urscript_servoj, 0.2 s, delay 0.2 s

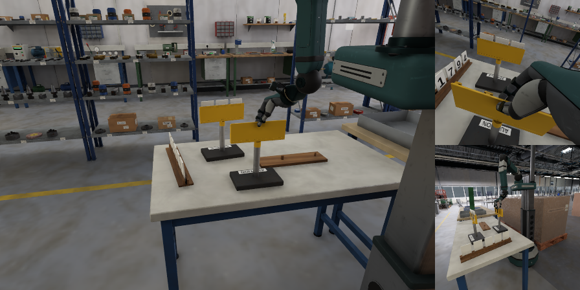R joints -33 59 126 -54 40, 447 290 251, 5 49 -87, 100 4 7, 4, tips 15 36 124, 20 54 126, 4 56 125. Torso joints 907. Base. Camera -465 477 552, 92 -3 -39, -4 -100 -1
servoj([-0.5746, 1.0275, 2.2019, -0.9472, 0.6911])
rq_move(244)
set_thumb([0.015, 0.036, 0.124])
set_index([0.020, 0.054, 0.126])
set_middle([0.004, 0.056, 0.125])
set_torso([0.907])
set_base([0.000, 0.000, 0.0000])

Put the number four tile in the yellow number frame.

servoj([-0.5761, 0.7896, 2.3200, -0.8243, 0.6918])
rq_move(159)
set_thumb([0.015, 0.021, 0.125])
set_index([0.021, 0.072, 0.125])
set_middle([0.004, 0.072, 0.125])
set_base([0.000, 0.000, 0.0001])
